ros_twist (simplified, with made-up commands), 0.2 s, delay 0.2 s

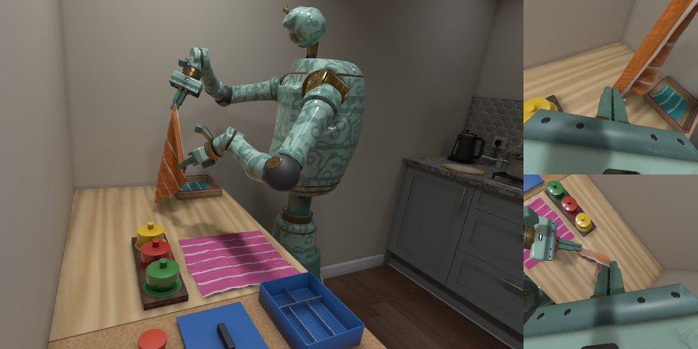R 508 -15 419, 36 38 -85, 93 -18 31, 2. L 463 85 234, 76 -38 -53, -44 -90 1, 2. Base. Camera 352 1169 537, -15 -95 -28, -99 13 10

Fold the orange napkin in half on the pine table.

right_twist: {linear: {x: 0.000, y: 0.000, z: 0.000}, angular: {x: 0.00, y: 0.00, z: 0.00}}
right_gripper: {position: 0.000}
left_twist: {linear: {x: -0.002, y: -0.003, z: -0.003}, angular: {x: 0.00, y: 0.00, z: 0.00}}
left_gripper: {position: 0.005}
cmd_vel: {linear: {x: 0.000, y: 0.000}, angular: {z: 0.00}}
